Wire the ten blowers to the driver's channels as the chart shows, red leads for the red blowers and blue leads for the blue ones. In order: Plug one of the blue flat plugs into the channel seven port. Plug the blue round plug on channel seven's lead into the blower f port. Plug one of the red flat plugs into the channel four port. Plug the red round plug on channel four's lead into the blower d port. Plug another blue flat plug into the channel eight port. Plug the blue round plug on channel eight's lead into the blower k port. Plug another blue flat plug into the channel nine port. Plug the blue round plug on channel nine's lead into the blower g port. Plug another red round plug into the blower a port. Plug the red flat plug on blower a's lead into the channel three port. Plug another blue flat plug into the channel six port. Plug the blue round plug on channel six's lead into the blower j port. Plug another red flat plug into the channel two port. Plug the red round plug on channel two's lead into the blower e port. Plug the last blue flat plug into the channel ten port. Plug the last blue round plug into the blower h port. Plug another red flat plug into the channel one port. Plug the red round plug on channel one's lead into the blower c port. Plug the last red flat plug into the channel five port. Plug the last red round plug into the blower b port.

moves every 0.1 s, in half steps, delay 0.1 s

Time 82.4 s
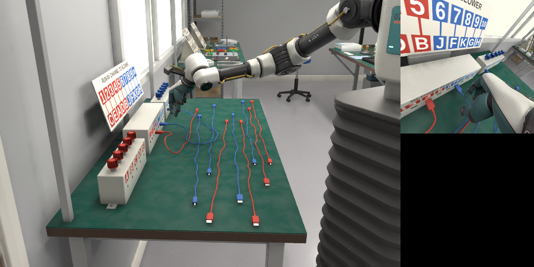C521 R476601580485598492452500588010t515529624i516564626m506544574r490540566l479539559e578550567

R508494528513470482500
R507494526514470483500
R507494526517470483500
R508494525517470483500
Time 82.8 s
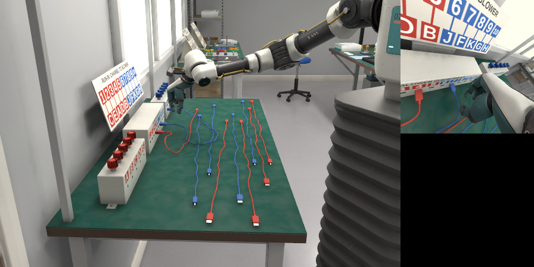C521 R478601587499600500433500574010t515529624i516564626m506544574r490540566l479539559e577546569

R508494525516470484500
R508494525517470486500
R509496526519470487500
R509496526520470488500
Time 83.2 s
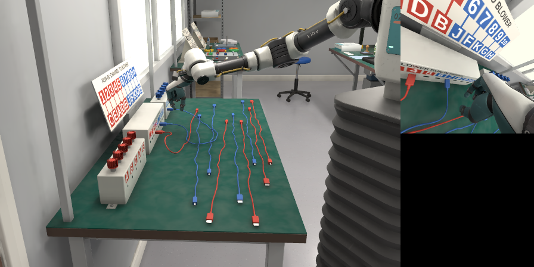C521 R479600593510599513418500557010t515529624i516564626m506544574r490540566l479539559e577544570

R509496523520470491500
R511496525520468491500
R511496525520468491500
R511494525522470492500
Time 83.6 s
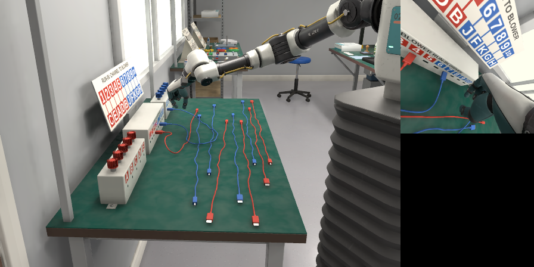C521 R481600600512594531407500537010t515529624i516564626m506544574r490540566l479539559e579541573

R512496523522472495500
R512496523521472497500
R510496519518476497500
R508496515515480497500
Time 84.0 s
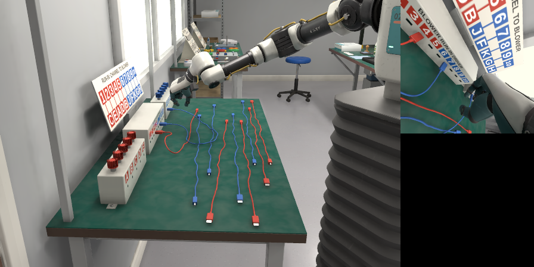C521 R483600606507588547401499516010t515529624i516564626m506544574r490540566l479539559e582535577

R506496508510486498500
R506496502
hold
hold
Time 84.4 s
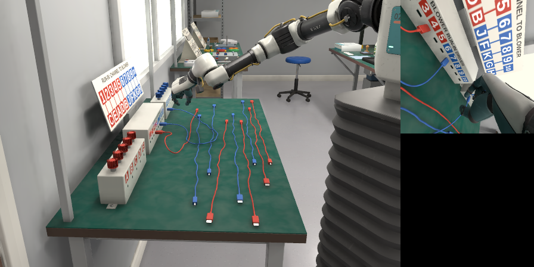C521 R483600608504585553400500508010t515529624i516564626m506544574r490540566l479539559e582532579

hold
hold
R504494498
R507492498
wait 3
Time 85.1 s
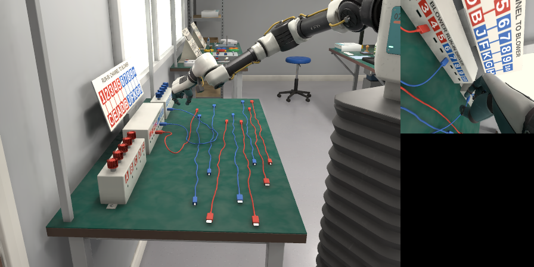C521 R484600608504585553400500509010t515529624i516564626m506544574r490540566l479539559e582530579

B499499500
B496496500
B492491500
B488487500
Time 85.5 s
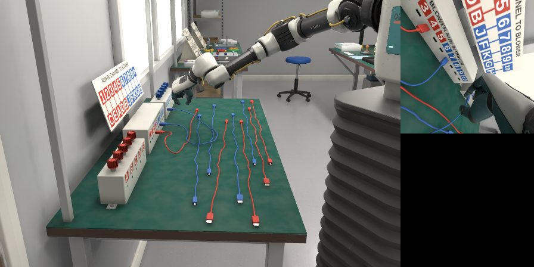C521 R484600609505585553400500508010t515529624i516564626m506544574r490540566l479539559e582530580

B484482500
B481479500
B479476500
B476473500
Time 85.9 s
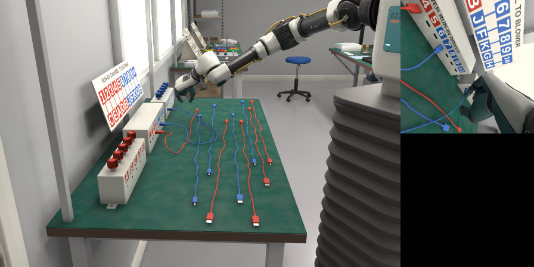C521 R487600620505585553400500509010t515529624i516564626m506544574r490540566l479539559e585530589

B474471501
B473470501
B474471500
B474471500
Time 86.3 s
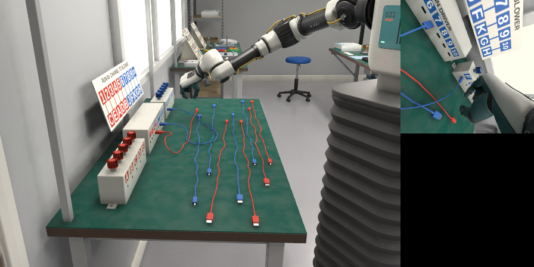C521 R491600636504585552400500508010t515529624i516564626m506544574r490540566l479539559e589530605

B475472500
B477474500
B479477500
B482480500
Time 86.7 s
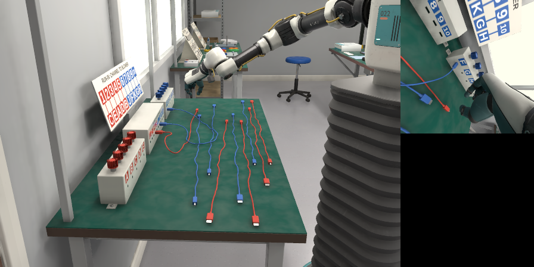C521 R496600651504585552400500508010t515529624i516564626m506544574r490540566l479539559e594529620

B485484500
B489488500
B493492500
hold
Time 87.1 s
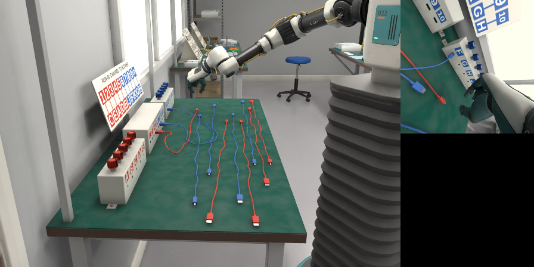C521 R498600659504585552400500508010t515529624i516564626m506544574r490540566l479539559e596529630

hold
hold
hold
hold
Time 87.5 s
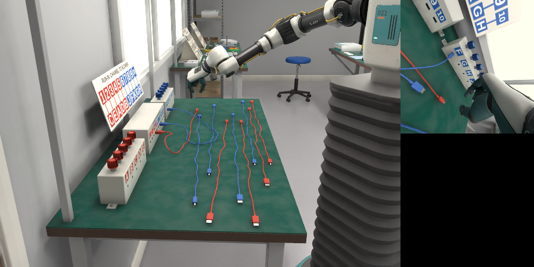C521 R498600659504585553400500508010t515529624i516564626m506544574r490540566l479539559e597529631

hold
hold
hold
hold
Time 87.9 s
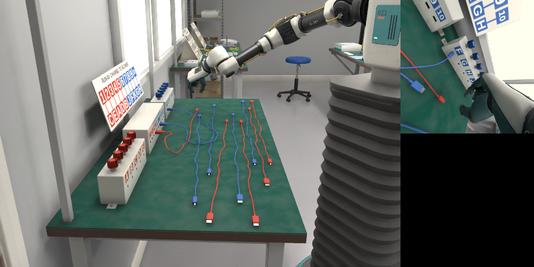C521 R498600660504585552400500508010t515529624i516564626m506544574r490540566l479539559e597530631

R503510500t500499500i499502500
R502530501
R502548501500502500500
R499556502
